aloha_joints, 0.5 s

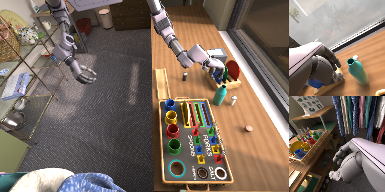R joints -59 3 139 40 -40 15, 177 -156 273, 9 72 -69, 96 -25 -14, 26, tips 15 26 125, 22 67 125, 5 67 125, -13 68 122, -33 68 109. L joints -3 20 85 -27 -71 90, 413 527 207, 11 14 -98, -18 -97 -16, 14, tips 15 -32 124, 22 -61 125, 5 -61 125, -11 -41 66, -27 -37 59. Torso joints 712. Base. Camera 913 -25 851, -63 14 -77, 32 94 -9
[-0.061, 0.341, 1.478, -0.472, -1.241, 1.579, 0.15, 0.015, -0.032, 0.124, 0.022, -0.061, 0.125, 0.005, -0.061, 0.125, -0.011, -0.041, 0.066, -0.027, -0.037, 0.059, -1.031, 0.051, 2.430, 0.690, -0.701, 0.265, 0.27, 0.015, 0.026, 0.125, 0.022, 0.067, 0.125, 0.005, 0.067, 0.125, -0.013, 0.068, 0.122, -0.033, 0.068, 0.109, 0.712, 0.000, 0.000, 0.000]

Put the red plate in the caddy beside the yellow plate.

[-0.095, 0.479, 1.410, -0.350, -1.179, 1.607, 0.15, 0.015, -0.032, 0.124, 0.022, -0.062, 0.125, 0.005, -0.061, 0.125, -0.011, -0.041, 0.066, -0.027, -0.037, 0.059, -1.031, 0.051, 2.430, 0.690, -0.701, 0.266, 0.27, 0.015, 0.026, 0.124, 0.022, 0.067, 0.126, 0.005, 0.067, 0.125, -0.013, 0.068, 0.122, -0.032, 0.068, 0.109, 0.712, 0.000, 0.000, 0.000]
